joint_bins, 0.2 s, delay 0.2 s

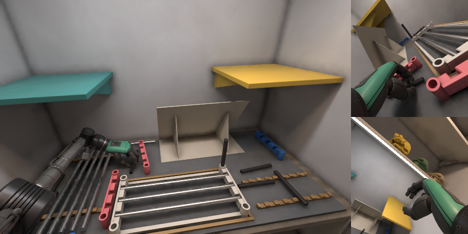R joints 142 33 -51 76 -95 90 -152, 359 -100 784, 56 31 -77, 67 37 64, 27, tips 15 26 124, 24 68 125, 6 68 125, -10 40 67, -21 39 59. L joints 44 45 -12 42 97 -84 -90, 540 436 33, 16 -27 -95, -48 82 -31, 13, tips 15 -32 124, 24 -61 125, 6 -61 125, -10 -40 66, -21 -39 60. Torso joints 306. Base. Head 22 23. Camera 116 35 533, 83 35 -44, 38 -93 -2

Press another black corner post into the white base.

128 128 128 128 128 128 128 70 128 128 128 128 128 128 128 128 128 128 128 128 128 128 128 128 128 128 127 128 128 128 35 128 128 128 128 128 128 128 128 128 128 128 128 128 128 128 128 128 128 128 128 128
